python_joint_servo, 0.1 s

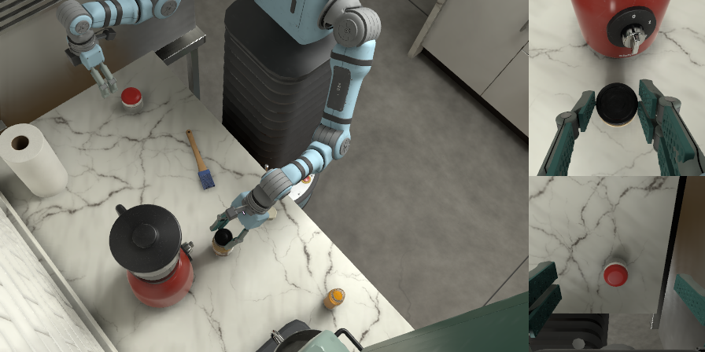R joints 69 0 46 0 -115 0, 552 -212 216, 0 0 -100, 0 -100 0, 120. L joints 28 26 86 -148 80 -12, 545 332 113, 56 -11 -82, -19 -98 0, 49. Torso joints 490. Camera 817 621 1363, -34 -25 -91, -75 66 9
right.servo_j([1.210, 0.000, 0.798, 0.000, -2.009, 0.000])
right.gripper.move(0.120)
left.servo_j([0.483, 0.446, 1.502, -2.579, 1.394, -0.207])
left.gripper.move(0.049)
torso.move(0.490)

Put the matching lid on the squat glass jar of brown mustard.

right.servo_j([1.209, 0.000, 0.800, 0.000, -2.010, 0.000])
left.servo_j([0.478, 0.442, 1.490, -2.582, 1.377, -0.214])
left.gripper.move(0.040)
